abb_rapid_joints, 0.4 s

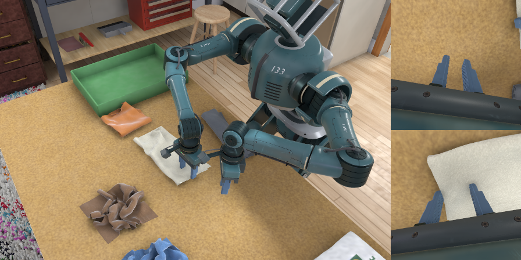R joints 93 -1 -103 74 -85 81 64, 463 59 16, 1 -5 -100, 17 -98 5, 48. L joints 105 56 -102 116 -89 84 29, 434 233 97, 13 2 -99, -50 -86 -9, 24. Torso joints 275. Base. Camera 871 787 999, -37 -62 -69, -86 51 1
T_ROB_R: MoveAbsJ [92.9,-0.6,-102.9,73.8,-84.7,81.3,63.9], vmax, fine, tool0;
T_ROB_R: g_MoveTo 48.4;
T_ROB_L: MoveAbsJ [105.4,55.8,-102.1,115.9,-89.2,84.3,29.2], vmax, fine, tool0;
T_ROB_L: g_MoveTo 24.0;
Set_torso [274.6];
Set_base [0.0,0.0,0.0];

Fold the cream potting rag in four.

T_ROB_R: MoveAbsJ [92.8,0.1,-103.1,74.2,-84.5,81.4,63.4], vmax, fine, tool0;
T_ROB_R: g_MoveTo 42.8;
T_ROB_L: MoveAbsJ [105.4,55.8,-102.1,115.8,-89.1,84.3,29.1], vmax, fine, tool0;
Set_base [0.0,0.1,0.0];
